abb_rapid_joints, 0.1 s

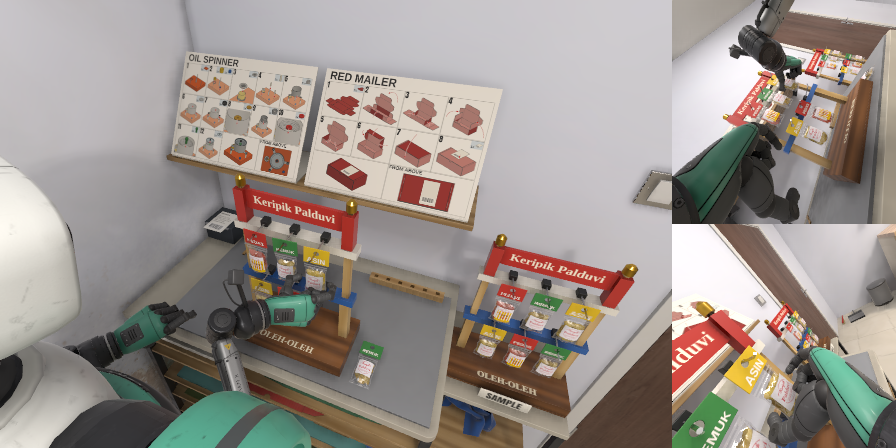R joints 8 1 -47 106 -74 -88 152, 480 -67 284, 98 2 -19, 3 -100 1, 40, tips 15 9 117, 15 84 117, 6 43 74, -10 40 66, -22 39 59. L joints -47 20 8 125 -50 24 35, 342 209 163, 84 -8 -54, -35 67 -66, 39, tips 15 -9 115, 15 -84 116, 6 -43 74, -10 -40 66, -21 -39 59. Torso joints 420. Base. Camera -19 -302 841, 76 29 -59, 37 -93 3
T_ROB_R: MoveAbsJ [8.1,0.9,-46.7,105.9,-73.5,-88.1,151.8], vmax, fine, tool0;
T_ROB_R: g_MoveTo 40.0;
T_ROB_R: Set_thumb [15.0,8.9,116.7];
T_ROB_R: Set_index [15.3,84.5,117.2];
T_ROB_R: Set_middle [6.3,43.2,73.9];
T_ROB_R: Set_ring [-9.9,40.1,66.3];
T_ROB_R: Set_little [-21.5,39.4,59.1];
T_ROB_L: MoveAbsJ [-46.7,19.6,8.2,125.5,-50.3,24.4,35.3], vmax, fine, tool0;
T_ROB_L: g_MoveTo 39.5;
T_ROB_L: Set_thumb [14.7,-9.3,115.1];
T_ROB_L: Set_index [15.3,-84.1,116.1];
T_ROB_L: Set_middle [6.3,-43.4,74.2];
T_ROB_L: Set_ring [-10.2,-40.3,65.9];
T_ROB_L: Set_little [-21.2,-39.0,59.3];
Set_torso [419.6];
Set_base [0.0,0.0,0.0];

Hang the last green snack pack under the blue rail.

T_ROB_R: MoveAbsJ [7.2,1.6,-47.6,107.4,-74.9,-88.7,152.0], vmax, fine, tool0;
T_ROB_R: g_MoveTo 39.8;
T_ROB_R: Set_thumb [14.9,8.8,116.6];
T_ROB_R: Set_index [15.4,84.3,116.7];
T_ROB_R: Set_middle [6.3,43.4,73.6];
T_ROB_R: Set_ring [-9.9,40.1,66.4];
T_ROB_R: Set_little [-20.9,39.4,58.7];
T_ROB_L: MoveAbsJ [-46.8,19.5,8.2,125.5,-50.3,24.4,35.2], vmax, fine, tool0;
T_ROB_L: g_MoveTo 39.9;
T_ROB_L: Set_thumb [14.8,-9.1,115.0];
T_ROB_L: Set_index [14.5,-84.2,116.3];
T_ROB_L: Set_middle [6.3,-43.8,73.9];
T_ROB_L: Set_ring [-10.3,-40.4,65.8];
T_ROB_L: Set_little [-21.6,-38.8,59.3];
